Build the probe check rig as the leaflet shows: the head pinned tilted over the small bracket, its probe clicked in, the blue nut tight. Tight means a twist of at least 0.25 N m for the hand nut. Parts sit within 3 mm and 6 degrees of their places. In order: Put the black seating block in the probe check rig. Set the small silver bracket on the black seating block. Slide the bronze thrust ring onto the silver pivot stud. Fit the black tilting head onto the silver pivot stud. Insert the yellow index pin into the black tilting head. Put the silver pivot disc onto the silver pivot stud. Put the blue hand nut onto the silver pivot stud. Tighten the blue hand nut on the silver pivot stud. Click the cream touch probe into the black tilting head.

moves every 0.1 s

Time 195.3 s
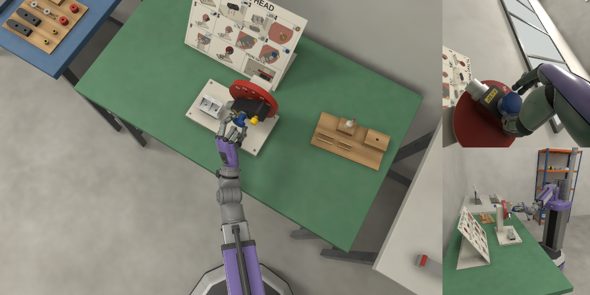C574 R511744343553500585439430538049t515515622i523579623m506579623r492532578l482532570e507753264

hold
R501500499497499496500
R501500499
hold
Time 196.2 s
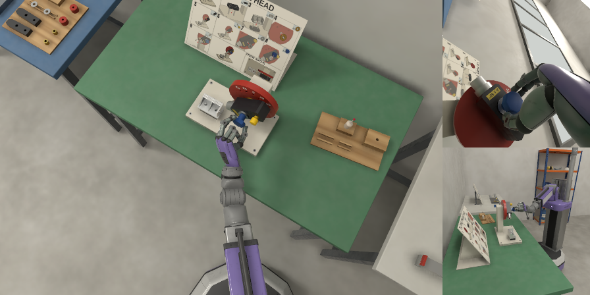C574 R511744342552500585430443543038t515520622i523573623m506573623r492532578l482532570e510750263

Rt500503500i500496500m500496500
Rt500504500i500501500m500499500
Rt500505500i500502500m500501500
R501499499506500510500t501515496i499492499m500492498r500499498l501500499
R501499500516500528500t503530489i499483497m500483494r500499496l501499496
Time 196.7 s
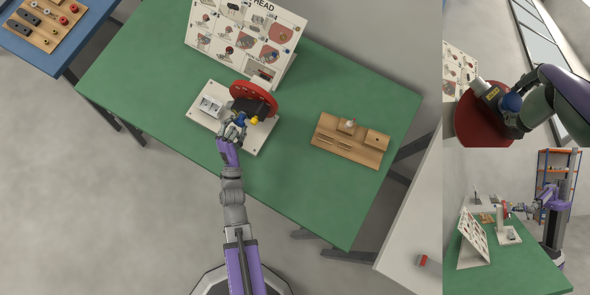C574 R511744342552500585432440542035t515523622i523573623m506573623r492531578l482532570e509751263

R501499500525500543500t505541479i498476494m499476490l502499496
R501499500530501550500t506541480m499478491r500499496l502499496
R501499499531501551500t506542479i497477494m499477491r500499496l502500496
R501499499531501551500r500499496l501500496
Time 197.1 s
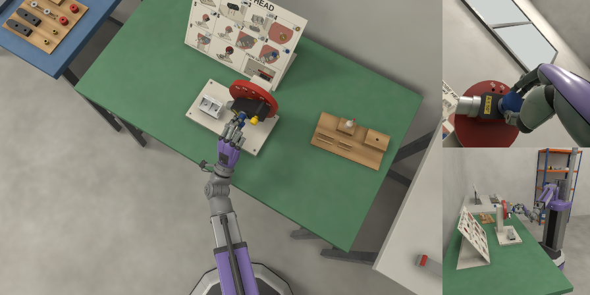C574 R511744342552500586488401508032t514524622i525571623m506571622r492530573l483531564e499761271

R502499500530501551500t507542479r500499496l501499496
R502498500530501552500r500499496l501499496
R502499500530501551500r500499496
R502499500530501552500r500499496
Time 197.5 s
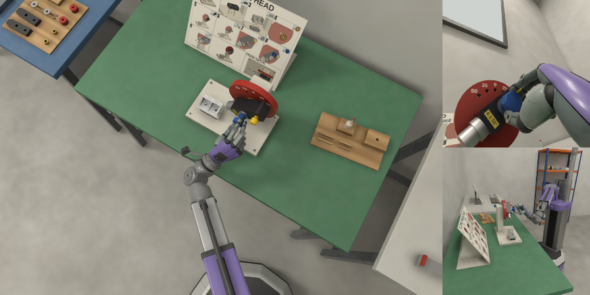C574 R511745342552500586550419470032t514523622i525570623m506570622r492529568l484530559e484762282

R502499500530501552500r500499496l500501499
R502499500530501552500
R502499500530501552500
R502499500529501551500t507543478r500500497l500501499
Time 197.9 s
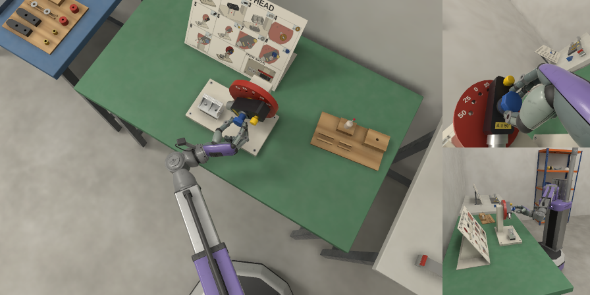C574 R511745342552500585584484449032t515523622i525570623m506570622r492528566l483531558e473750290

R502499500529501551500
R503499500529500551500
R503499499530500552500
R503499499530500552500
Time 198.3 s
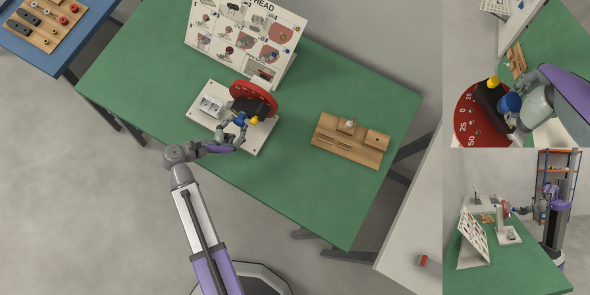C574 R511745342552500585570557457032t513523622i525569623m506569622r492528564l483531556e472733290

R503499500530500552500
R502500500530500551500t510543478m499479491r500501498
R502500500530500551500
R502500500530499552500t514544478i495480494
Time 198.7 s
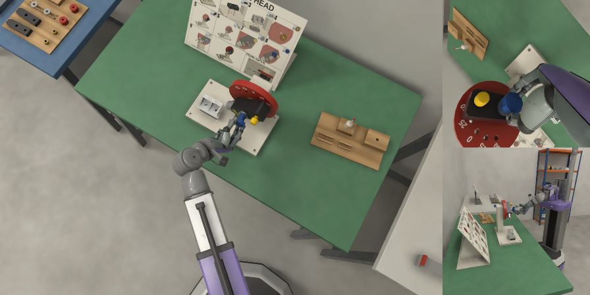C574 R511745342553500585517598490031t509522622i526568623m507570622r492529564l483531556e483720282

R502499500524499542500
R502499500514499525500t517544477
hold
Rt521544477m498478491
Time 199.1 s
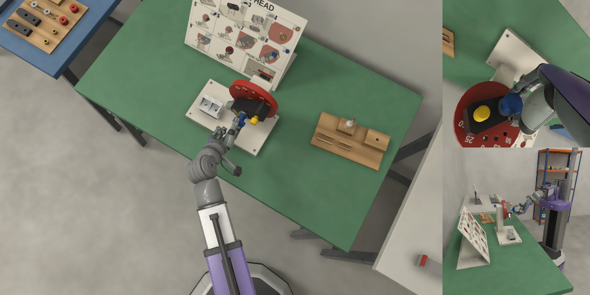C574 R511745342553501585488599506031t506523621i524568623m507570622r492529564l483531556e492717276

hold
Rt517535487i497484496m499483494
Rt507513497i499495499m500494498r500500499
R502499500502500502500t500499500i500501500m501500500r500499500
Rm500501500r499500500
Rt501499500r500501500
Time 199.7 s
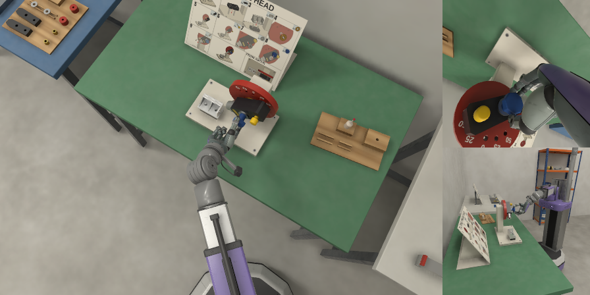C574 R511745342553500585487599508035t505521621i525570623m507572623r492528564l483531556e492717275

Ri499500500m500501500
R501498499t502498500i500503500m500502500
R498498495t505494500i500507500m500507500r499500503l500499504
R495499490t507492500i499512500m500511500r499501506l500500508
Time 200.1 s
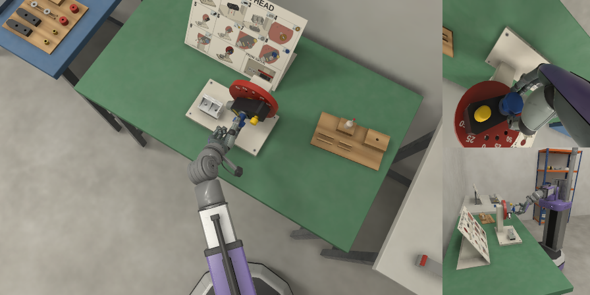C574 R511745342553500585487599508039t506520621i525573623m507574623r493529564l483531556e492717275

R492499484t506495501i499508500m499508500l500500505
R491499481t504499501i499503500m499502500r500500503l500501508
R493499486i500499500m500498500r500501503l499501505
Rt502501500i500498500m500497500r500501503l499501504
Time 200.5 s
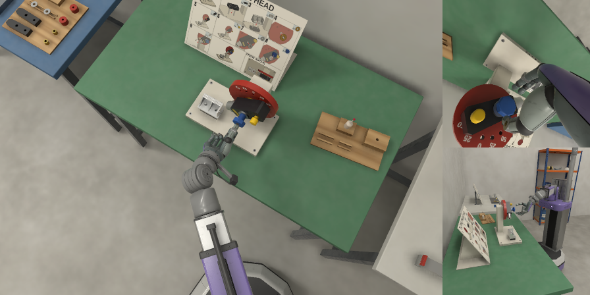C574 R508745336553500585487599508052t514514622i524581623m506582623r492530572l482531565e490717269

Rr499501503l500501502
Rr499501503l500501502
R501499499
Rr500500502l500500502
hold
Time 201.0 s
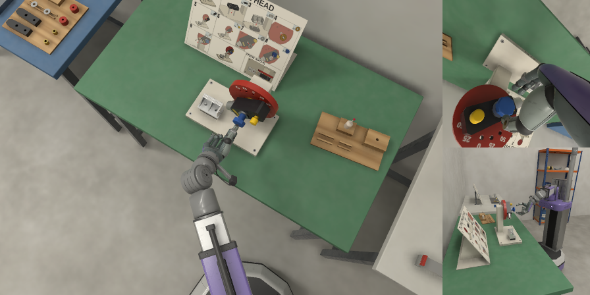C574 R507745336553500585487599508050t515515622i524580623m506580623r491531577l481532569e489717269

R501499499r500500501l501500501
R500499499l501500501
hold
Rl500500501
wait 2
R502501492497498499500t500501500i500499500m500499500
R504503485493496497500t500506499i500497500m500496499r500499498l501500499
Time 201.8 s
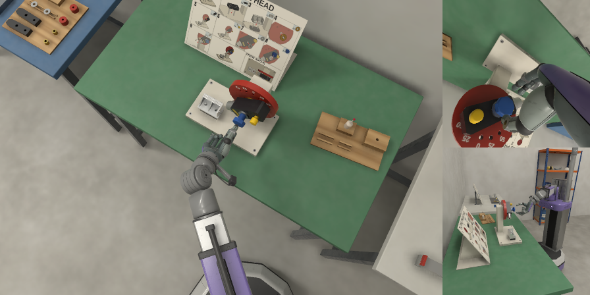C574 R507745336552501585487599507050t515515622i524580623m506580623r491531578l481532570e489717269

R511506481488493496500t500501500i500499500m500499500r500499500l501500501
R518508484485492494500r500500501
R526510489482491494500i500501500r500501500
R529509494482491493500m500501500
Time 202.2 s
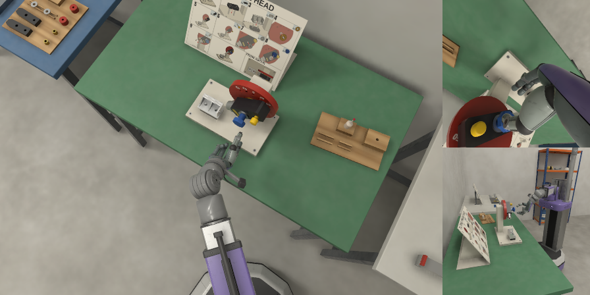C574 R512749329544514589494599488047t515516622i524579623m506579623r491531579l482532570e495715266

R534509500482491493500r500500499
R538508503482491492500
R543508508483491492500
R547507510483491491500
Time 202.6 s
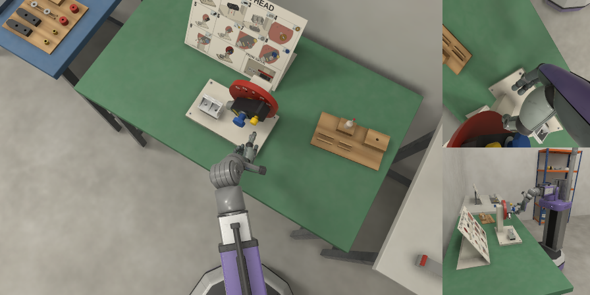C574 R523752330536529589505594467048t515516622i524579623m506579623r491532578l482532570e507714272

R551507513484490490500
R552506514485490489500
R554507515486490488500
R555507516487490487500
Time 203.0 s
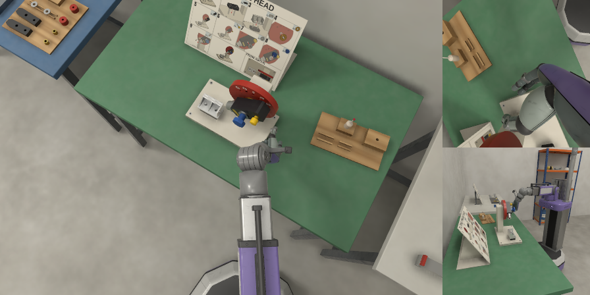C574 R545756335528545585525582449048t515516622i524579623m506579623r491532578l482532570e521714282

R555507515488489487500
R555507514488489487500
R553507513488489486500
R552508513488489486500
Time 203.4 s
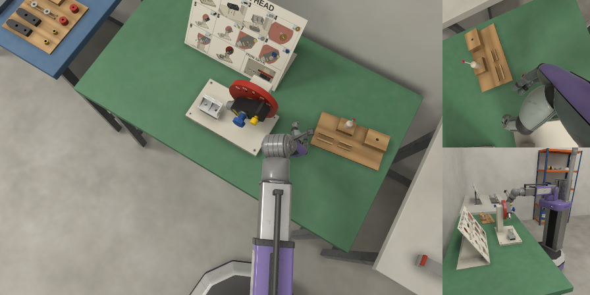C574 R565760341523554581545567441048t515516622i524579623m506579623r491532578l482532570e535716291

R550508512489489486500
R548509510489489486500
R545509509489489486500
R543509508489488486500
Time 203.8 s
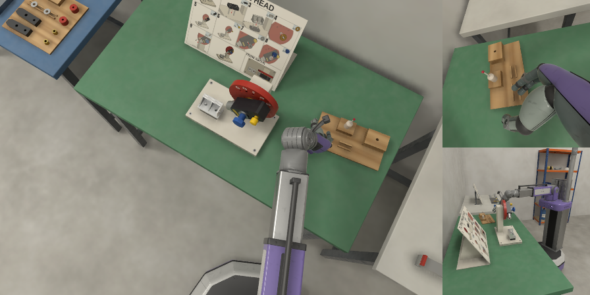C574 R584764345522563575564548441048t515516622i524579623m506579623r491532578l482532570e547721298

R540510508488488486500
R539510507488488486500
R536510507488489486500
R534511506489489486500
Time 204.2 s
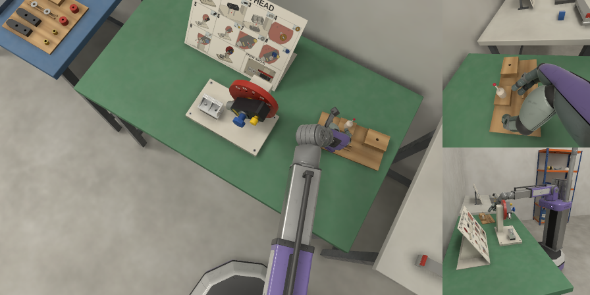C574 R599768347522571567580526446048t515516622i524579623m506579623r491532578l482532570e557727302

R531512507489488486500
R529513507489488487500
R523513506490490489500
R516512505493493492500
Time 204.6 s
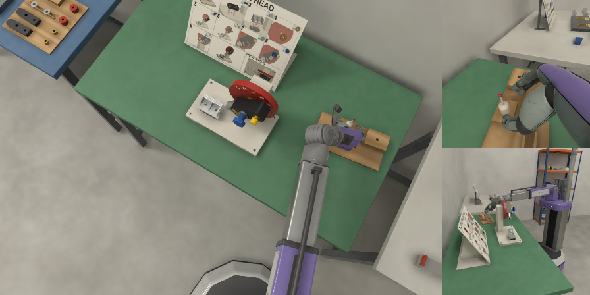C574 R610774349524577559590505457048t515516622i524579623m506579623r491532578l482532570e564734305

R508507503
R503503501499498498500
hold
R500499499500500500500
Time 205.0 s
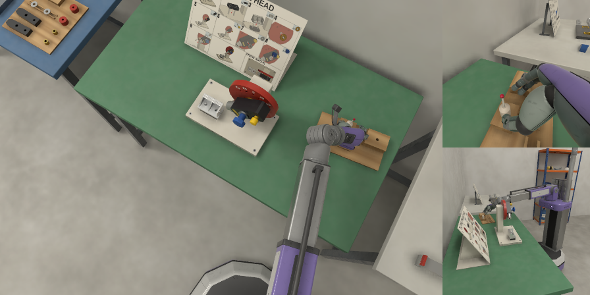C574 R612776350525578558592500460048t515516622i524579623m506579623r491532578l482532570e566736306

hold
hold
R501506502t500503500i500497500m500497500
R503513505t500505500i500495500m500495500
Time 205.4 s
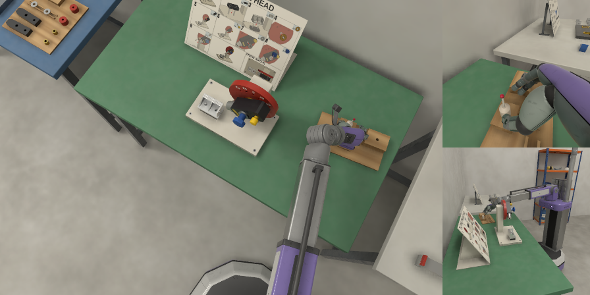C574 R612776351525578557591500460047t515517622i524578623m506579623r491532578l482532570e566737306

R504520508t500504500i500495500m500495500
R505520508t500504500
R504517507t501508498i500496499m500496499r500499498l500500499
R503512505t500499500i500499500m500499500r500500499l500501500
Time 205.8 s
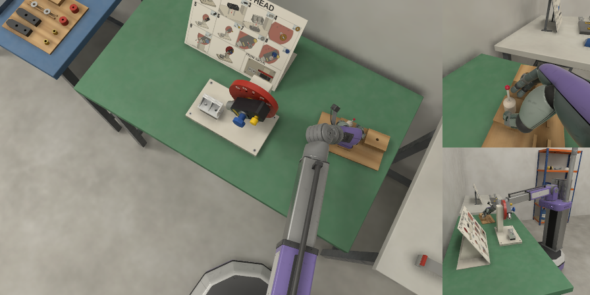C574 R614784354525578557591500459035t515523622i524573623m506573623r491531578l482532570e567743310

R501506503t500502500i500499500m500499500
Rt499498501i500501501m500501501
Ri500501500
hold
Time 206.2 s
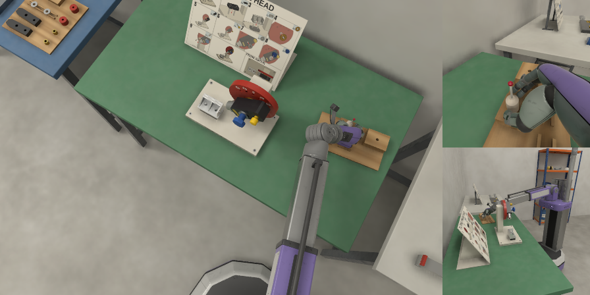C574 R614786355525578557591500460034t515523622i524572623m506573623r491532578l482533570e568745311

hold
Rt500504500i500495500m500496500
R501499498t500506500i500496500m500494500
Ri500496500m500494500
Rt500505500i500495500m500494500
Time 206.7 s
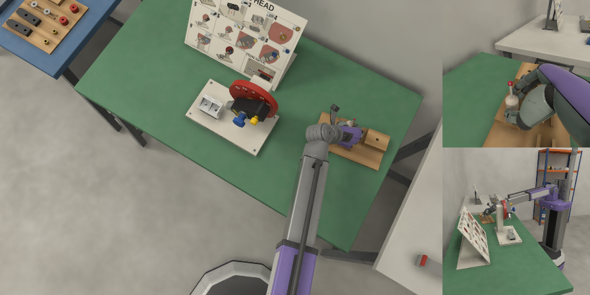C574 R614786355525578557591500460027t515527622i524569623m506569623r491532578l482533570e568745310

Rt500500499m500494500
Ri500495500m500494500
Rt500499500i500495500m500494500
Ri500495499m500499499
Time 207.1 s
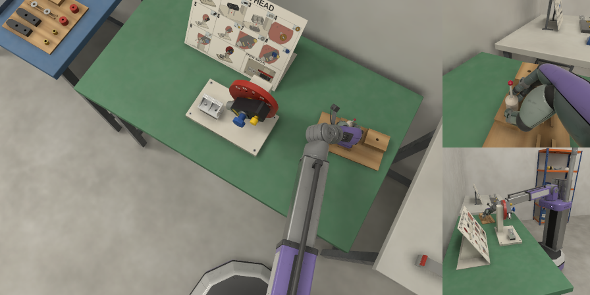C574 R614786355525578557591500460021t515526622i524563623m506561624r491532578l482533570e568745310

Ri500496499
Rt500503499i500501500m500498499
Rt501511497i499498500m500493498r500499498l501500500
Rt502519494i499493498m499489496r500499496l501499497
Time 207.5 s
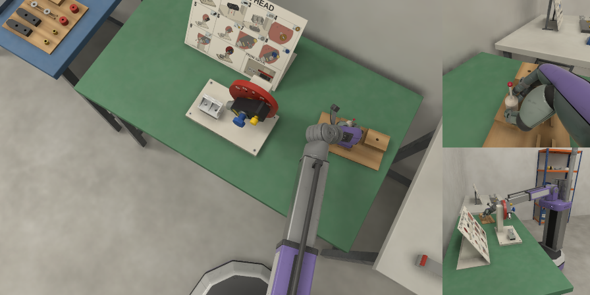C574 R614786355525578557591500460019t515527622i524562623m507560623r491532578l482533570e568745310

Rt502521493i498490497m499489495l502499496
Rt501516495i499492498m499491496r500499496l502499496
Rr500499496l502500496
R500498499r500499496l501499496
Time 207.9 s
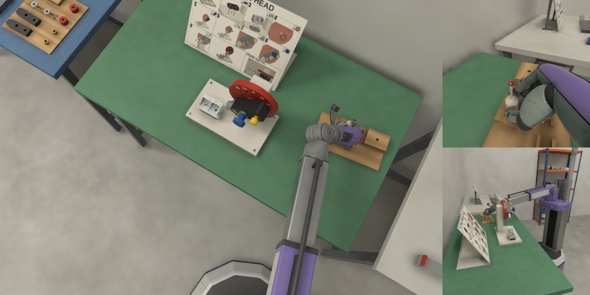C574 R614786355525578557591500460017t515528622i524560622m506559623r492530573l483531564e568745310

R500495499i499493498r500499496l501499496
R500491499r500499496l500499496
R500484499r500499496
R499477500r500499496l500500498
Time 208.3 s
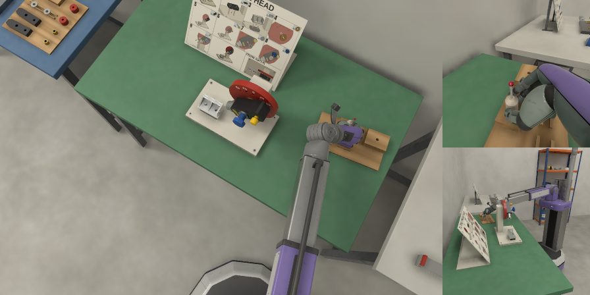C574 R614783355525578557591500460017t515527622i524560622m506559623r492529569l483530559e568743310

R496464501497497498500r500500496l501501498
R492455504493492496500
R488450506490489495500r500500496
R485453508489488495500t501517494
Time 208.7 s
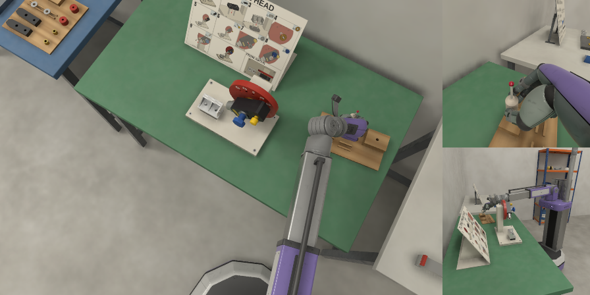C574 R612768356524581553594494467017t515527622i524560622m506559623r492529566l484531557e566730311

R482456509488487494500t501518494i498492498m500490496
R480458510488487493500
R478461510488488493500
R477465510488489493500
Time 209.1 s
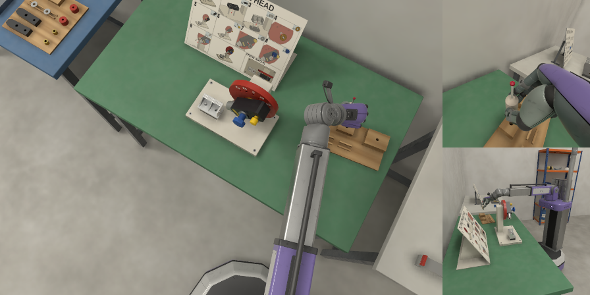C574 R604753360522587543597482485016t515528622i523560622m507559623r492529565l484531556e560716314

R475468510487489492500t501515495i499494498m499491496
R475470510487490492500
R478476508490492494500
R484483506492494495500
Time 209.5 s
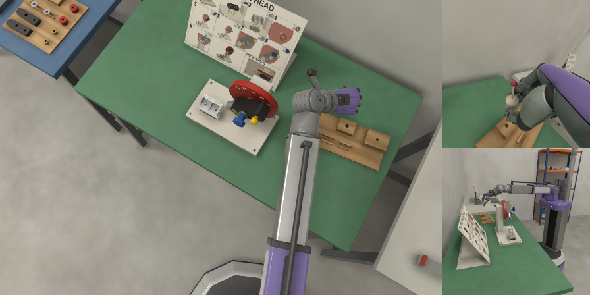C574 R595742363526591531596472501017t515528622i523560622m506559623r492529565l484531556e551707319

R491491502
R496496500
hold
hold
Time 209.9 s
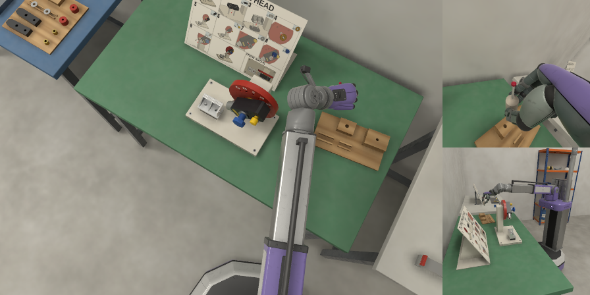C574 R593740364527592529595470505017t515528622i523561622m506559623r492529565l484531556e549706320

B501501500
Rt500515495 B505506500
B513515500
B522527500
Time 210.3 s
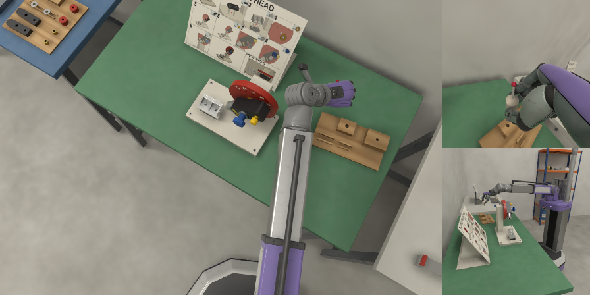C574 R590740368527592529595470505017t515528622i523561622m506559623r492529565l484531556e547706323

B530537500
B536544500
B540548501
B540548501
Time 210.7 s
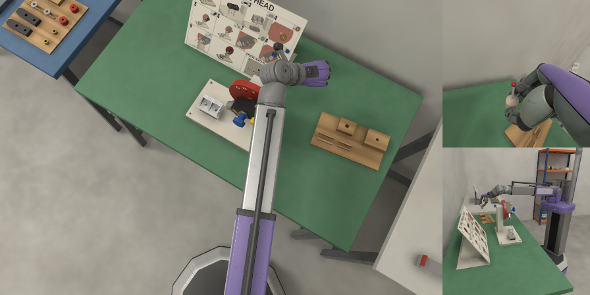C574 R575740383527592529595470505017t515528622i523561622m506559623r492529565l484531556e531706338

B537545500
B533540500
B526531501
B517521501
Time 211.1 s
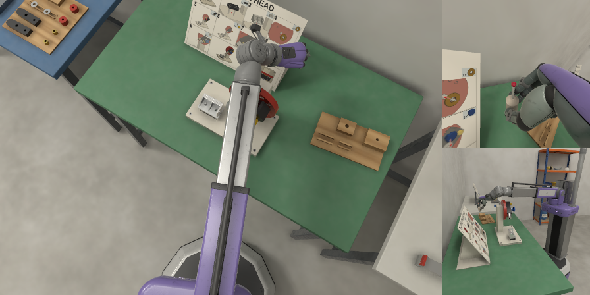C574 R558740400527592529595470505017t515528622i523561622m506559623r492529565l484531556e516705354

hold
hold
hold
hold
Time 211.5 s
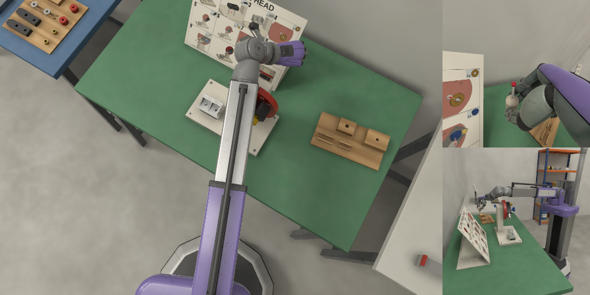C574 R558740400527592529595470505017t515528622i523561622m506559623r492529565l484531556e514705356

R499500501
Rt499515496m500490496
hold
hold
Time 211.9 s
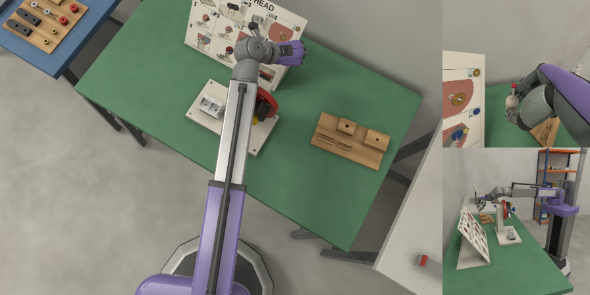C574 R558740400527592529595470505017t514527622i523560622m507559623r492529565l484531556e514706356

R497501499497498498500i500494499
R493503500493497495500
R487505500489494492500
R484506500486493490500
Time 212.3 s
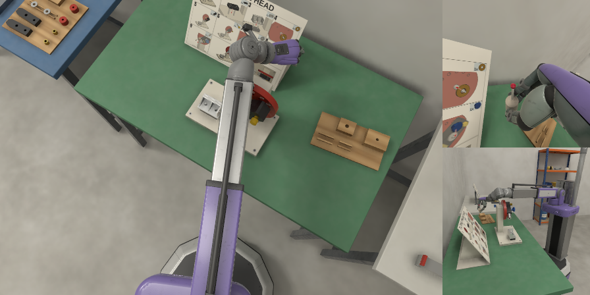C574 R555742401532592521592464514016t513527622i524558622m507559623r492529565l484531556e511707357

R481506499484492488500t502516495i499497499m499489495
R480506499483493488500
R478506499484493488500
R477507499484493489500
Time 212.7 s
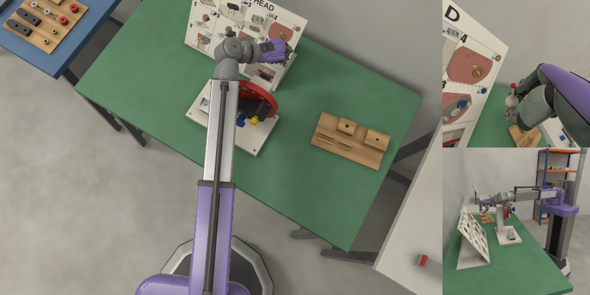C574 R547744400545589505584456531016t514527622i523559622m507559623r492529565l484531556e502712360

R475507498484493489500
R474507497483494488500
R471508496483494488500
R469509496483494488500
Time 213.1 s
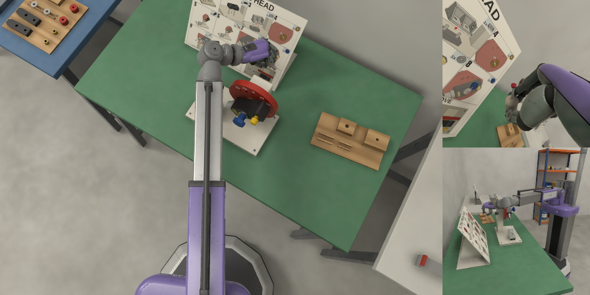C574 R537747399559580490574453548016t514527622i523559622m507559623r492529565l484531556e490718362

R467509495483495488500
R466510493483495488500
R465512491483496488500
R464512489484496488500
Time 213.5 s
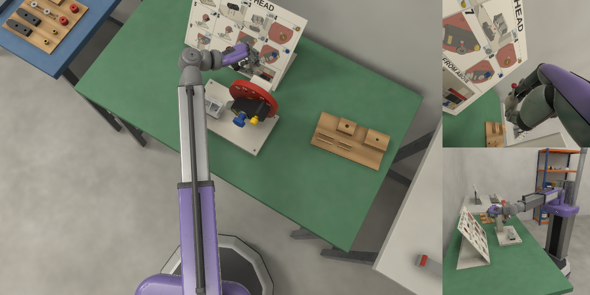C574 R524751396571566477563454563017t514527622i523559622m507559623r492529565l484531556e476726362

R463513487484496488500
R464513485484496487500
R465514483483497487500t502516495
R467514482483498487500t502517495i499495499m499489495
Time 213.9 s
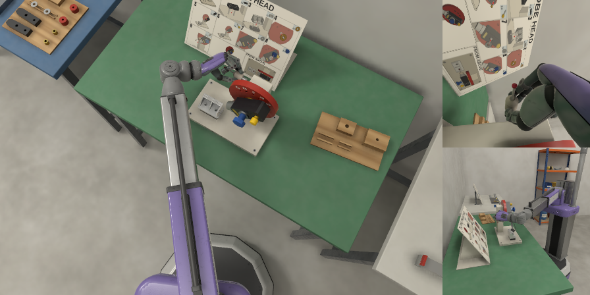C574 R510756391582547468552460576017t515527622i523560622m507559623r492529565l484531556e462736359

R470514480484498487500t502519493i499494498m498488494
R472513479484498486500t502522493i499492498m498487494
R476513477484499486500t502522492i499491497m499487493
R479512477484500486500t502520493i499492498m500489494
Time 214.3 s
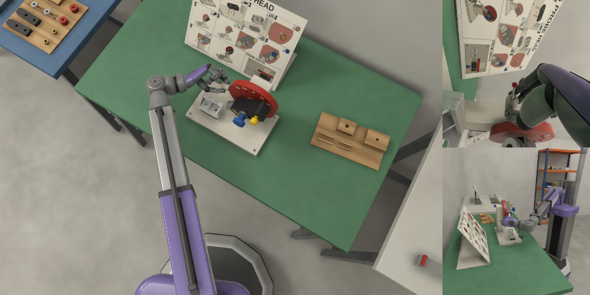C574 R500761383590524463543469585016t515528622i524560622m506558622r492529565l484531556e450748353

R484511477485500486500t502522492i498491498m500488494
R487510477484500485500t501522492
R492509477485501485500
R496508477485501486500
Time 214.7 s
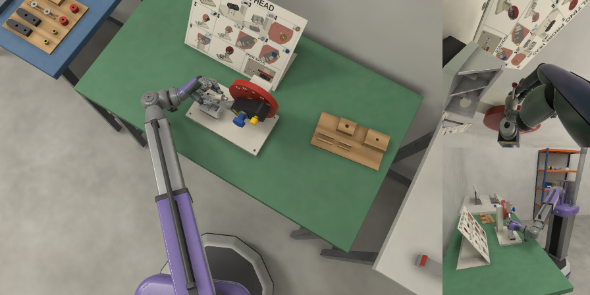C574 R495764375592498460538479590016t516528622i523560622m506558622r492529565l484531556e445759346

R501507480488501489500
R504505483491501491500
R505503490495501495500
hold
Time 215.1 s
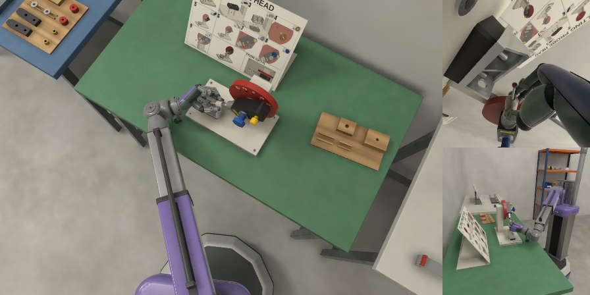C574 R496765370591484461537485592016t515528622i523560622m506558622r492529565l484531556e446766340

hold
hold
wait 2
R503497498501501500500
R505496498
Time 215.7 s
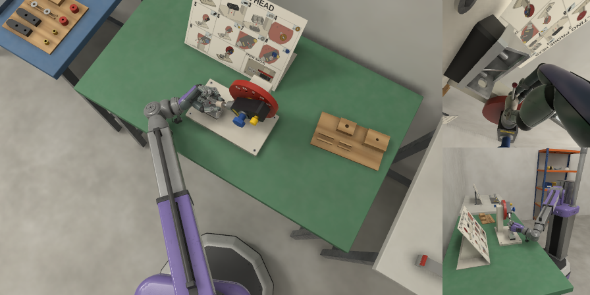C574 R496765369590484460538485591016t515528622i523560622m506558622r492529565l484531556e446766340

R506495498501502499500
R506494498
R505494497501501499500t500522492
R506494497
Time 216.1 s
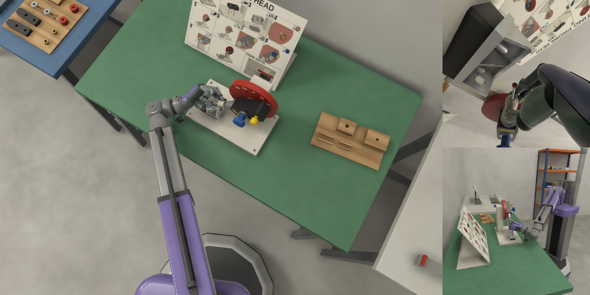C574 R498763369589484458539484591016t515528622i523560622m506558622r492529565l484531556e448765341

R506495496
R506495496
R505495496
R506494497
